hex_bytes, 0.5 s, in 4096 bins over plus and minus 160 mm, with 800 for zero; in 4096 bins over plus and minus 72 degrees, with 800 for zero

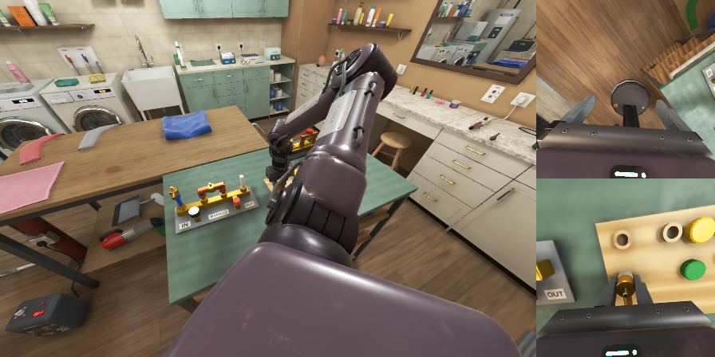R 50 582 549, 0 100 -1, 93 0 37, 29. L -426 281 -40, 0 100 0, 34 0 94, 110. Base. Head -70 44. Camera 615, 0 69 72, 100 0 0

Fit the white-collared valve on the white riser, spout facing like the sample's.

82C702518800800800FFF800800800800800800000800800800800800
